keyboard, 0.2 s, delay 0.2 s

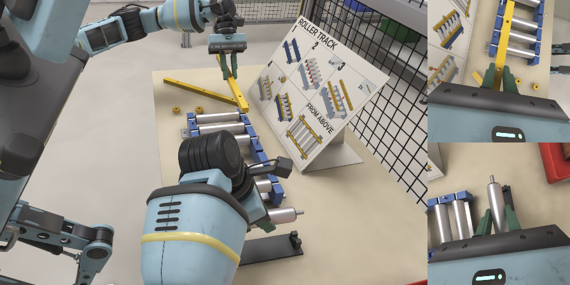R 114 473 339, 52 85 11, 20 0 -98, 29. L 65 435 828, 13 77 -63, -98 0 -20, 18. Base. Camera 564, 2 65 76, 100 -4 0

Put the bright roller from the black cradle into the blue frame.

R> a8 w44 x9 L> w1 x8
